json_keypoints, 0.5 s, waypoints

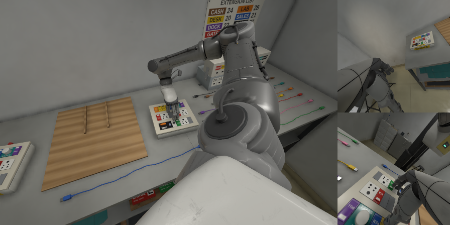R 422 -515 83, -1 0 -100, -81 59 1, 86, tips 10 0 134, 26 102 135, 7 102 135, -11 43 71. L 406 561 310, 0 0 -100, -100 0 0, 104, tips 9 10 133, 25 -112 135, 6 -113 135, -11 -113 131. Base. Head -52 46. Camera 102 -64 642, 42 -55 -72, -79 -61 0
{"right": {"points": [422.4, -515.3, 203.1, 464.2, -546.8, 82.7, 378.8, -483.9, 83.4], "thumb": [10.3, -0.1, 133.8], "index": [25.8, 102.5, 135.3], "middle": [7.2, 102.0, 135.3], "ring": [-10.7, 43.1, 70.9]}, "left": {"points": [406.2, 561.3, 429.9, 344.1, 561.4, 310.0, 467.8, 561.4, 309.8], "thumb": [8.8, 9.9, 133.1], "index": [24.9, -112.5, 134.8], "middle": [6.5, -112.6, 135.3], "ring": [-11.4, -113.2, 131.3]}, "base": [0.0, 0.0, 0.000], "head": [-0.916, 0.801]}

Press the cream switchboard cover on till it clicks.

{"right": {"points": [421.4, -514.9, 209.1, 464.1, -547.0, 89.2, 379.0, -483.7, 88.9], "thumb": [9.8, 0.0, 133.8], "index": [25.8, 101.9, 135.3], "middle": [7.2, 101.5, 135.3], "ring": [-10.8, 44.0, 70.5]}, "left": {"points": [406.3, 561.9, 429.2, 344.3, 562.0, 309.3, 468.0, 562.0, 309.1]}, "base": [0.2, 0.3, 0.000], "head": [-0.914, 0.801]}
